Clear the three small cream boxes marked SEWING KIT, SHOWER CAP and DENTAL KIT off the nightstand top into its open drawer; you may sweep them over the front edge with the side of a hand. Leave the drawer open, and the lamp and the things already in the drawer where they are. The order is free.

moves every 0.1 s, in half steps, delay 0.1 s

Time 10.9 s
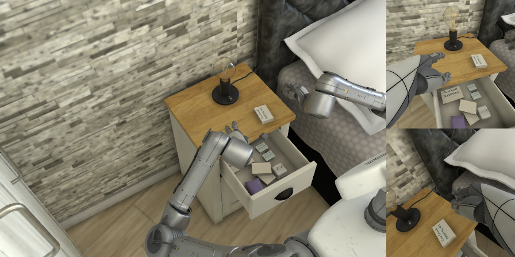C553 R553781488433570526552518584024t527592613i533632625m506632635r479625629e654772459 L523785441546587519550492414057t526412616i537345604m506332608r475343604e457781356

R440552502488498473500t499495505i501505495m500515493r499512494e421444535 L420488468
R460538502491498481500e441464520 L439500475503500503500
R480520500e470482508 L467502485
R494506499497500497500 L489500495
hold
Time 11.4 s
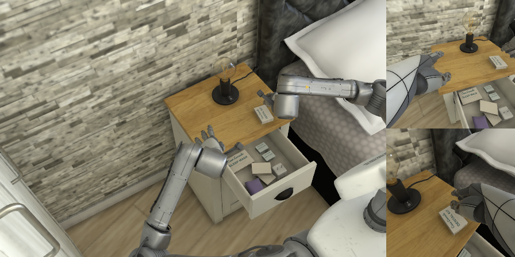C553 R540794489449584518554515583031t526589616i533632625m506640631r479632625e636759467 L505783434543588522551496414058t526412616i537342601m506333609r475340601e448777340

hold
hold
hold
R503496499
hold
hold
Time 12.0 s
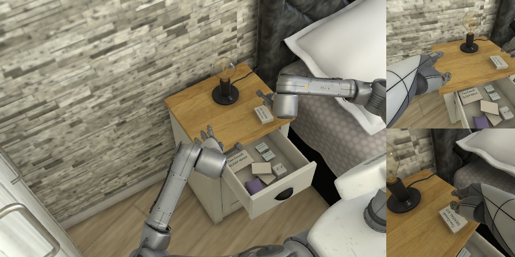C553 R540794489450585518554515583032t526588616i533632625m506641630r479633624e636759467 L504783434543588522551496414058t526412616i537342601m506333609r475340601e448777340

hold
R497512503e498492504
R492526507e496488505
R491530505e493484506
R487526494500498500500e489484506
R476516480502494501500e474488504
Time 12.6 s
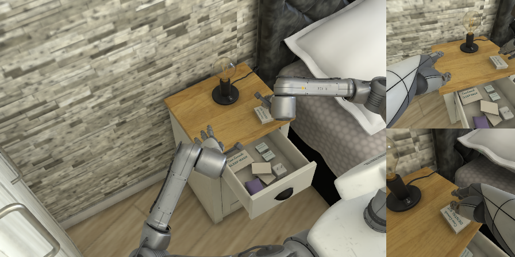C553 R538799490449585517554515583032t526588616i533632625m506641630r479633624e635757468 L505783435543588522551496414058t526412616i537342601m506333609r475340601e448777340

R464506464500490500500e467500501
R456498447500482500500
R454498436500474500500
R459498429500470500500
R466498425500468500500
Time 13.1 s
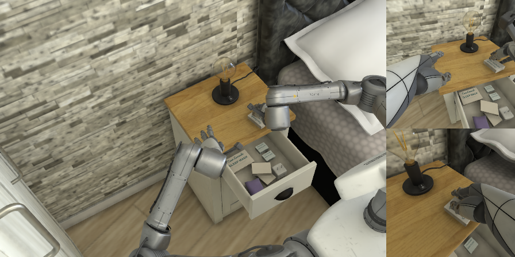C553 R529801479448584511543515589032t526588616i533632625m506641630r479633624e628756468 L505783434543588522551496414058t526412616i537342601m506333609r475340601e448777340

R473498424500470500500
R478498427499476502500
R484498434499484502500
R489498436500490500500
R493498438
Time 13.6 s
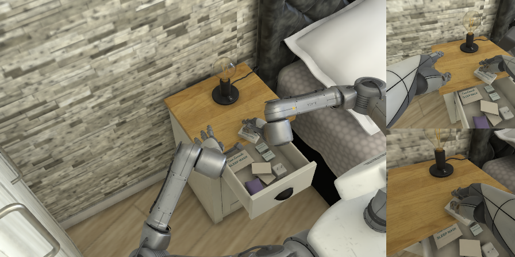C553 R521801460446584500522515596032t526588616i533632625m506641630r479633624e623757467 L505783434543588522551496414058t526412616i537342601m506333609r475340601e448777340

R495496438500498500500e467502496
R497488444500496500500e466478502
R503474453501492498500i501505496m500509495r499508495e472452509
R512450473504486495500i502512490m500513491r498513492
R524432495507482494500i502513489m500516488r498515489
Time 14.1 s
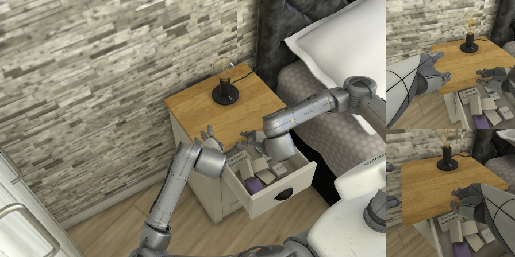C553 R520798445447584498517514597033t526588616i534632625m506643629r479635623e614753468 L504783434543588522551496414058t526412616i537342601m506333609r475340601e448777340

R539424520509478495500i502517485m500514487r498513488
R548428535509476495500m500513487r498512487
R547452541509478495500i502514484m500511487r498511488
R540478538506484496500i502511487r499507492
R524492524503492499500
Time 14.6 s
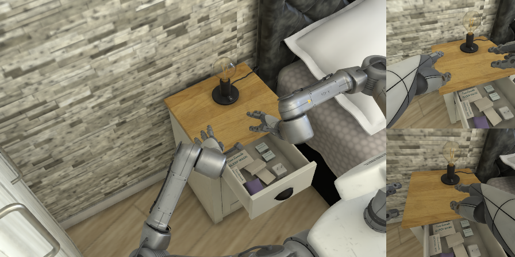C553 R530782450451587495500506600053t526588616i536649611m506666610r475657605e627737472 L505783434543588522551496414058t526412616i537342601m506333609r475340601e448777340

hold
hold
hold
hold
hold
